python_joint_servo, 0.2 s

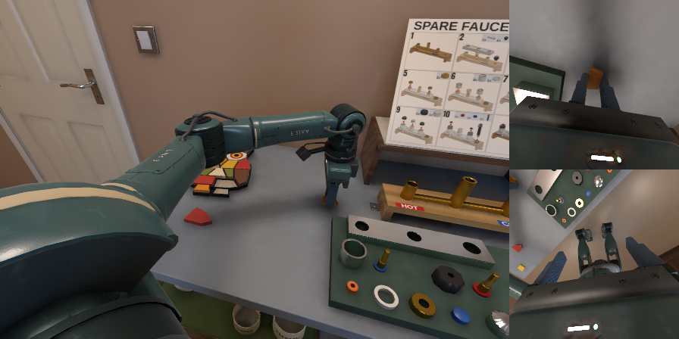R joints 145 20 -104 90 -39 97 -113, 350 -46 352, 0 0 -100, 0 -100 0, 110. L joints 81 39 -79 75 -97 92 -22, 558 252 31, 0 -2 -100, 84 55 -1, 23. Torso joints 340. Base. Head 45 34. Camera 92 62 436, 58 58 -57, 71 -71 0
right.servo_j([2.534, 0.341, -1.816, 1.577, -0.674, 1.694, -1.965])
right.gripper.move(0.110)
left.servo_j([1.408, 0.685, -1.382, 1.306, -1.699, 1.608, -0.383])
left.gripper.move(0.023)
torso.move(0.340)
base.move(0.000, 0.000, 0.000)
head.move(0.785, 0.602)

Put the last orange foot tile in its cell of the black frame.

right.servo_j([2.535, 0.340, -1.816, 1.576, -0.673, 1.695, -1.965])
left.servo_j([1.462, 0.760, -1.400, 1.378, -1.650, 1.638, -0.379])
left.gripper.move(0.018)
